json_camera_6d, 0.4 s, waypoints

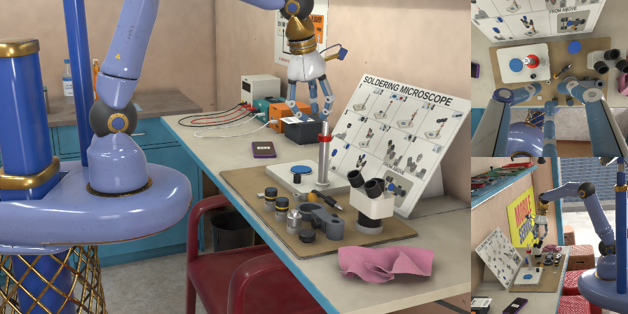R 181 -104 1145, 22 86 45, -22 50 -84, 31, tips 0 -24 147, 20 11 147, -20 12 147. Base. Camera 507, -1 -95 -32
{"arm": {"position": [0.181, -0.104, 1.145], "rotation": [0.951, -0.084, -0.298, -0.219, 0.497, -0.840], "gripper": 0.031, "thumb": [0.000, -0.024, 0.147], "index": [0.020, 0.011, 0.147], "middle": [-0.020, 0.012, 0.147]}, "base": [0.000, 0.000, 0.000]}

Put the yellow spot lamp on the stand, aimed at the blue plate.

{"arm": {"position": [0.175, 0.052, 1.181], "rotation": [0.820, 0.056, -0.569, -0.496, 0.566, -0.659], "gripper": 0.032, "thumb": [0.000, -0.024, 0.147], "index": [0.021, 0.012, 0.147], "middle": [-0.021, 0.012, 0.147]}, "base": [0.000, 0.000, 0.000]}
